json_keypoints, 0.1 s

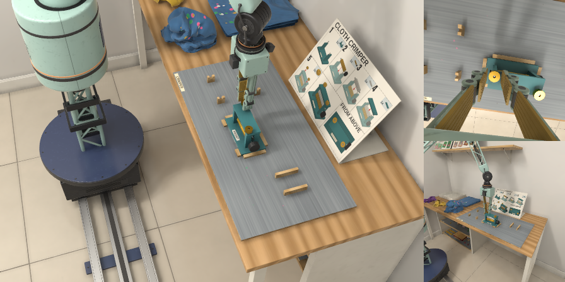R 516 -554 127, 0 0 -100, -1 -100 0, 34. Base. Camera -24 -1633 1385, 23 58 -78, 94 -35 2
{"arm": {"points": [516.2, -554.5, 246.6, 516.5, -527.4, 126.6, 515.9, -581.2, 126.6]}, "base": [0.0, 0.0, 0.000]}

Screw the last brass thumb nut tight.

{"arm": {"points": [516.7, -554.8, 247.0, 506.9, -529.5, 127.1, 526.1, -579.7, 127.0]}, "base": [0.0, -0.1, 0.000]}
